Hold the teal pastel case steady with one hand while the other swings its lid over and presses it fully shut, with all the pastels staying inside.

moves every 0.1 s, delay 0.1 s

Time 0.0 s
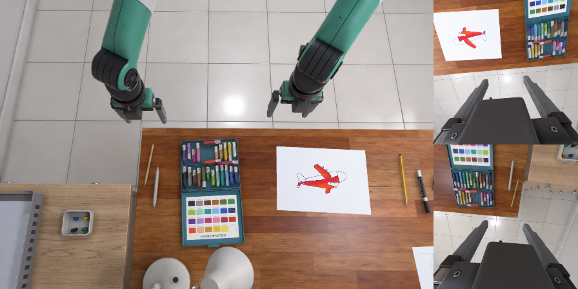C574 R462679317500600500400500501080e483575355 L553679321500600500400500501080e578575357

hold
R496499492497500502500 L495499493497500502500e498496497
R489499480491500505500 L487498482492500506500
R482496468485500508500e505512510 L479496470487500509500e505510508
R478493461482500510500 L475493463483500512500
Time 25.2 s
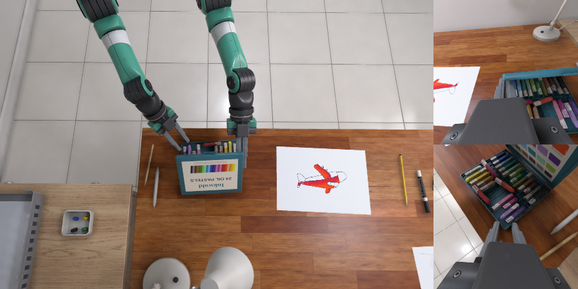C574 R480735316541583463433500426028e432654387 L526716294504560420400500495007e505659397

L499514524507500500500
L499518528509500501500
L498520531511500500500
L499521532511500501500
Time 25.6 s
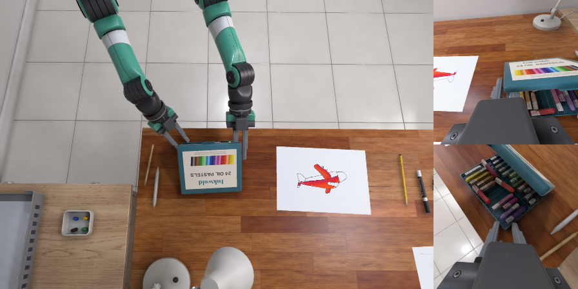C574 R480735316541583463433500426028e432654387 L526721302503566425400500495013e503658401

L499520532511500500500
R500503502501500501508 L499520530511500501500
R499503503503500502500 L499518527510500500500
R497502504505500505500 L499515523508500500500
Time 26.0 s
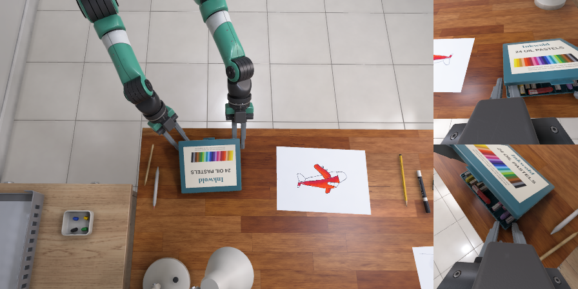C574 R480735316540584463433500426035e432654387 L525727312503575434400500495013e500657404

R498501501506500506500 L499512518506500500500
R498502500506500506500 L499510514
R499503499504500505500 L500508511503500500500
R499502499502500503497 L500507509
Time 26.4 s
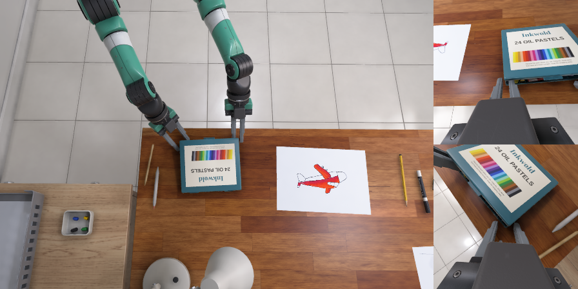C574 R479736316535588469433500426036e434652384 L525732318503579439400500495013e499656405

R500500500501500501496 L500506509502499500500
R500500500500500500500 L499504510502500500503
L498498510
R500500500500500500497 L495491509501500500497
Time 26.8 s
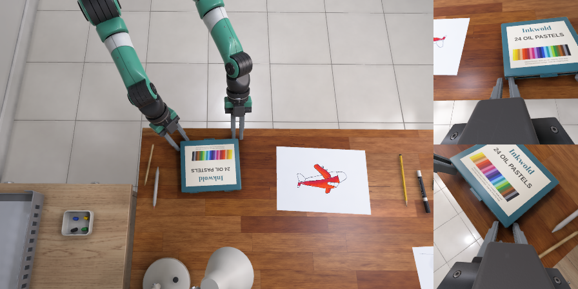C574 R479736316534589470433500426032e435651383 L525733321503581441400500495016e497656406

L490484505500501500497
R500500500500500500497 L483480498500503500500
L471484488500508500497
R500500500500500500497 L461490480500512501500
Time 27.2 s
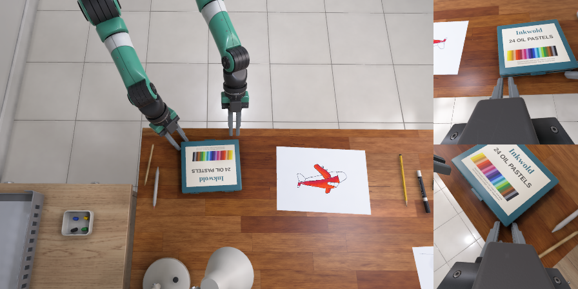C574 R479736316534589470433500426026e435651383 L521728323502581441400500497013e497654410

L456497476499515501497
L459501478499514501500
L471505485500510500497
L483508492500506500497
